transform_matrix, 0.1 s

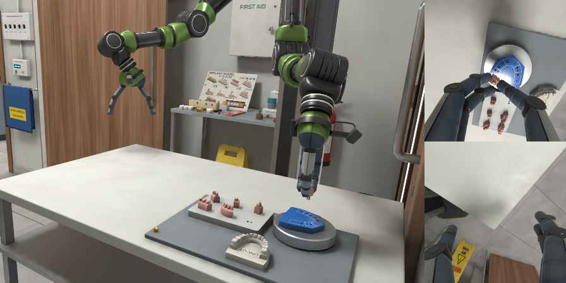R 566 44 149, 0 0 -100, 100 0 0, 126, tips 0 -75 146, 12 74 147, -12 74 147. L 219 692 104, -4 -5 -100, 55 83 -7, 4, tips 0 11 146, 12 -14 148, -12 -6 146. Base. Camera 552 1257 334, -22 -95 -23, -97 22 6
right matrix: 0.000 1.000 -0.002 0.566 1.000 0.000 -0.002 0.044 -0.002 -0.002 -1.000 0.149; gripper: 0.126; thumb: 0.000 -0.075 0.146; index: 0.012 0.074 0.147; middle: -0.012 0.074 0.147
left matrix: -0.832 0.554 -0.040 0.219 0.555 0.830 -0.053 0.692 0.004 -0.067 -0.998 0.104; gripper: 0.004; thumb: 0.000 0.011 0.146; index: 0.012 -0.014 0.148; middle: -0.012 -0.006 0.146
base: 0.000 0.000 0.000

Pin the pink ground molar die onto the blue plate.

right matrix: -0.001 1.000 -0.001 0.566 1.000 0.001 -0.001 0.043 -0.001 -0.001 -1.000 0.149
left matrix: -0.863 0.498 -0.080 0.220 0.504 0.861 -0.068 0.694 0.035 -0.099 -0.994 0.095; gripper: 0.000; thumb: 0.000 0.007 0.144; index: 0.012 -0.008 0.146; middle: -0.012 -0.007 0.146
